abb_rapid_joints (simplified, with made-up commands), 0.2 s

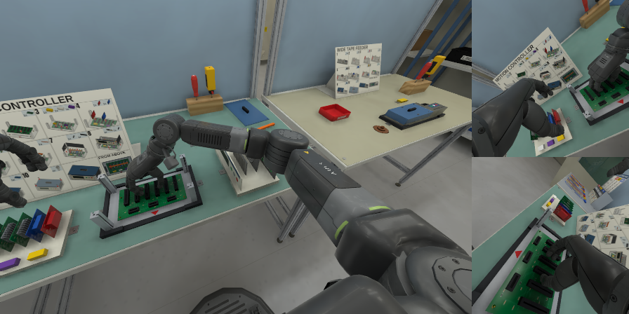R joints 79 13 -77 76 95 -62 -34, 492 91 45, 0 4 -100, -1 100 4, 40, tips 15 19 124, 23 74 125, 6 74 125, -10 43 56, -22 42 51. L joints 102 65 -70 125 76 -91 57, 431 255 234, 2 0 -100, -100 0 -2, 71, tips 15 -3 125, 23 -87 126, 6 -91 125, -10 -40 66, -22 -39 60. Torso joints 270. Base. Camera 100 -31 503, 65 -29 -70, -38 -92 2
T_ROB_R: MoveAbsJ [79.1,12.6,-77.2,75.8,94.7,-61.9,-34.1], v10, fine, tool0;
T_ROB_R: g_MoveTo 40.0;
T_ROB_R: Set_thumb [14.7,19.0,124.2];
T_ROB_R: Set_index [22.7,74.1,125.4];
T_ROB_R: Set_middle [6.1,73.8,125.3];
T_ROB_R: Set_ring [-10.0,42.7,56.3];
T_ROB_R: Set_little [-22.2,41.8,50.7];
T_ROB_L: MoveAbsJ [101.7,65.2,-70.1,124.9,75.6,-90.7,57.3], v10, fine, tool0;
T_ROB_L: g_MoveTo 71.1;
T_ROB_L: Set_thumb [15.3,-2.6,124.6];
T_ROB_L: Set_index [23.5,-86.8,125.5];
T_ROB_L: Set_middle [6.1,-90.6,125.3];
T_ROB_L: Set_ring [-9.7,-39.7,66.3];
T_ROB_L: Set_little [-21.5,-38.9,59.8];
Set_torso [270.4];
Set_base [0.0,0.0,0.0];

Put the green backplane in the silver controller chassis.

T_ROB_R: MoveAbsJ [82.1,12.6,-75.4,76.5,96.1,-64.7,-32.2], v200, fine, tool0;
T_ROB_R: g_MoveTo 46.6;
T_ROB_R: Set_thumb [14.7,15.0,124.2];
T_ROB_R: Set_index [22.7,78.1,125.4];
T_ROB_R: Set_middle [6.1,77.8,125.3];
T_ROB_R: Set_ring [-10.0,41.7,58.3];
T_ROB_R: Set_little [-21.2,40.8,52.7];
T_ROB_L: MoveAbsJ [94.9,76.0,-72.3,129.9,70.6,-80.8,54.0], v300, fine, tool0;
T_ROB_L: g_MoveTo 50.2;
T_ROB_L: Set_thumb [15.3,-14.6,124.6];
T_ROB_L: Set_index [23.5,-75.8,125.5];
T_ROB_L: Set_middle [6.1,-78.6,125.3];
T_ROB_L: Set_ring [-9.8,-39.8,66.2];
T_ROB_L: Set_little [-21.5,-38.7,59.7];
Set_base [0.0,0.1,0.0];
